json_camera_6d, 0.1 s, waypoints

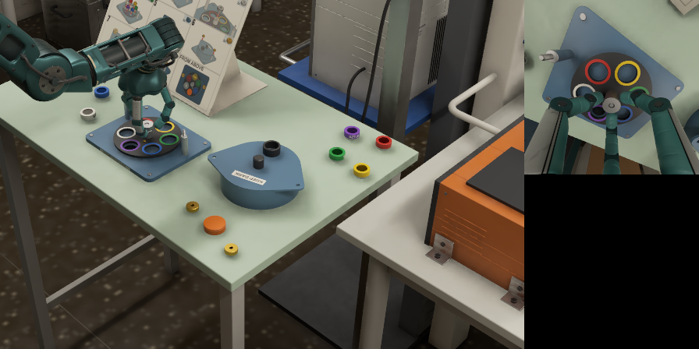R -244 -106 1844, -1 79 61, 76 41 -51, 30, tips 0 -24 152, 21 12 153, -20 12 153. Base. Camera 1979, 1 -79 -61
{"arm": {"position": [-0.244, -0.106, 1.844], "rotation": [0.653, -0.459, 0.602, 0.757, 0.405, -0.513], "gripper": 0.030, "thumb": [0.000, -0.024, 0.152], "index": [0.021, 0.012, 0.153], "middle": [-0.020, 0.012, 0.153]}, "base": [0.000, 0.000, 0.000]}

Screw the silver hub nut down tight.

{"arm": {"position": [-0.244, -0.107, 1.845], "rotation": [0.450, -0.539, 0.712, 0.893, 0.285, -0.349], "gripper": 0.023, "thumb": [0.000, -0.017, 0.152], "index": [0.018, 0.011, 0.152], "middle": [-0.019, 0.011, 0.153]}, "base": [0.000, 0.000, 0.000]}
